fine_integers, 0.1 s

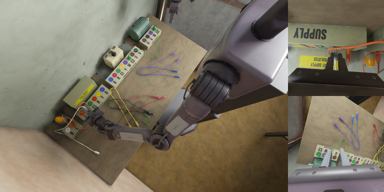R 425 -203 1091, -14 21 -97, -43 87 25, 24. L 534 528 897, 89 -4 -46, 6 100 1, 12. Base. Camera 172 487 1939, 11 -23 -97, -80 -59 5
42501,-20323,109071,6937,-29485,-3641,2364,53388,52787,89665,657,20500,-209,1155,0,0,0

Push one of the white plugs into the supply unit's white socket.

42540,-20279,109084,6940,-29492,-3647,2364,53308,52848,89418,760,20593,-244,0,-6,16,1
